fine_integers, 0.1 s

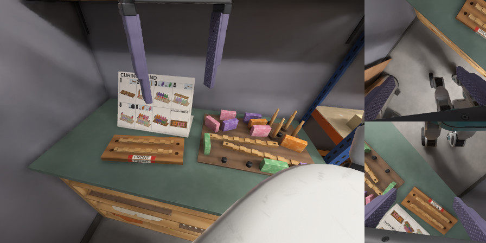R 333 -187 417, 0 0 -100, 15 99 0, 118. L 480 216 404, 0 0 -100, 0 -100 0, 128. Base. Head -36 40. Camera 139 -50 532, 62 -45 -64, -59 -81 0
33274,-18729,41670,2382,31315,65,11754,47988,21582,40447,31406,2,9,12800,0,0,0,-6267,6967

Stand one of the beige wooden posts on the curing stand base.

32919,-21436,39970,4696,31050,64,7754,48015,21579,40434,31412,3,7,12800,-16,8,-1,-6264,6966
